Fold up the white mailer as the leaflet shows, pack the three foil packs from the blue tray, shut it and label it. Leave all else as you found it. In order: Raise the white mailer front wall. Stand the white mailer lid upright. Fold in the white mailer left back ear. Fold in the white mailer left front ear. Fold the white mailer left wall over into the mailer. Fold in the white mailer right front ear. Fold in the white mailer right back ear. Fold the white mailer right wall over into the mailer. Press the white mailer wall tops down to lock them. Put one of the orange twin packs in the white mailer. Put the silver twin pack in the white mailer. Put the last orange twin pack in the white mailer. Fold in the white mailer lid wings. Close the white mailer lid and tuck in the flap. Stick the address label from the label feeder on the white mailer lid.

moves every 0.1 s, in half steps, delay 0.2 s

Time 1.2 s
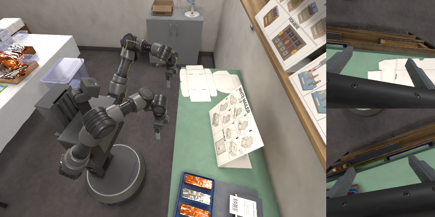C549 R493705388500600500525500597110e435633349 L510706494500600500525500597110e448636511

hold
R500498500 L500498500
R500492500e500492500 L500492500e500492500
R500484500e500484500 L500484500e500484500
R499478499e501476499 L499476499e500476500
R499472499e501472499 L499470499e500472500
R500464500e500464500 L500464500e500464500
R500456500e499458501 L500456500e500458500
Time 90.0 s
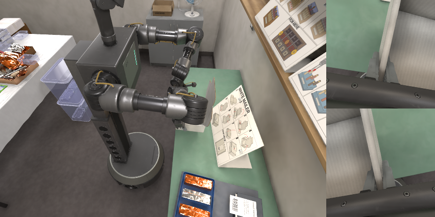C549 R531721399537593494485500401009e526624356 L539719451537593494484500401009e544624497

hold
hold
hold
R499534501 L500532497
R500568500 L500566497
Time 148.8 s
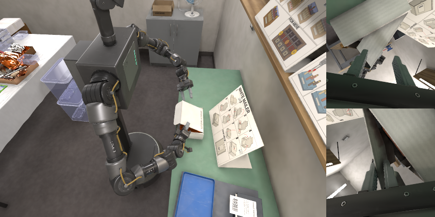C549 R534716406540514591457590506014e452690313 L538712454513536408573434484052e490676567

L479468508530490559511
L482470508530490559500
L485476505530490559510
L487480502530490559500
L488490486533492541512e575464444
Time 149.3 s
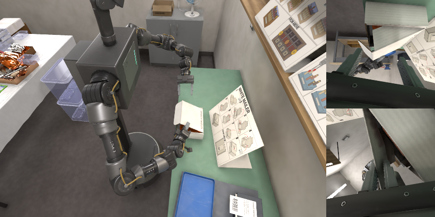C549 R534716406540514591457590506014e452690313 L533704458494563423598488482081e504666565

L488498462541496505500e589448429
L487504434547500475511e606432399
L485508413546502464500e615420359
L484522407545502465503e609410321
L488542416547500472500e588410299
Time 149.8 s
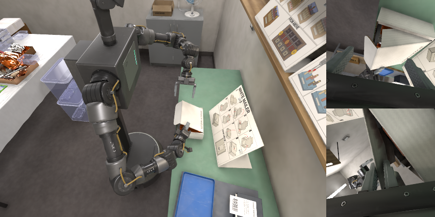C549 R534716406540514590457590506014e452690313 L530703449491584447599503488107e525654548

L493542442537498480500e553428335
L499526475
L500508497507500498500
hold
L499498501500500500500
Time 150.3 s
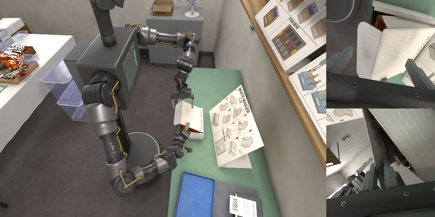C549 R534716405540513591457590506014e452690313 L528710434508596473599488488110e543637510

hold
hold
hold
hold
L499502501
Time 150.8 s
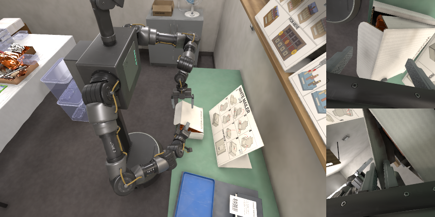C549 R534716406540514591457590506014e452690313 L528710434508596473599488487110e543636509

L499504501
hold
hold
hold
L501514487506500508500e503492479
L502528477511502515500e505486462
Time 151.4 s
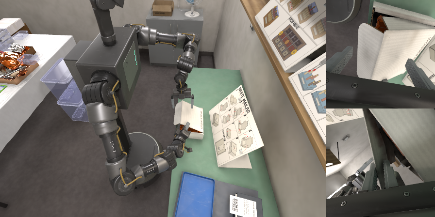C549 R534716406540514591457590506014e452690313 L528710434508596473599488487110e543637509

L506532478511502515500e504488463
R498500493500500500507 L508524491506500511500e502492483
R495496458 L507512498502500507500e501492496
R491492424499498499507 Le500498500
R495488422491490492500
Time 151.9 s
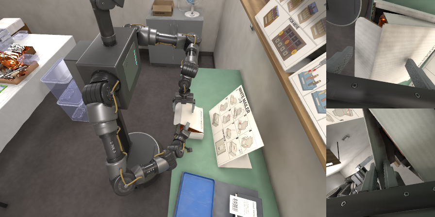C549 R534716405540514591456590506017e451690313 L529716431499598479599499486110e543635503

R503492443480482487500
R522494466469474480500
R539498478462466476500
R555502485456462474500
R563502487455464475505
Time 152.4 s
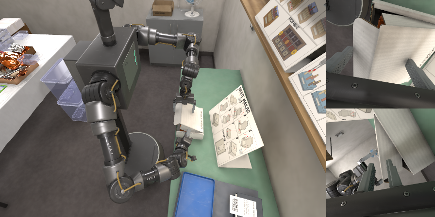C549 R534714390532522592464593490024e455679303 L529716431497598479599500486110e543635503

R569504493452468481500
R572506501451474488515
R577508522449484497500
R579510544446494505511
R568514565445498510500
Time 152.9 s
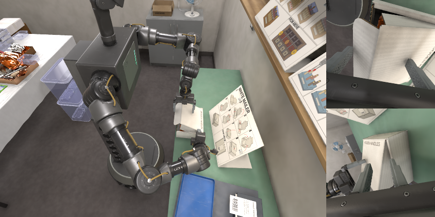C549 R550715388513553584490585448040e484665307 L529716431497598479599500486110e543635503

R553522575447500508505
R534534585452500508500
R517544588461502507504
R504550582464500507500
R499552569466500507500
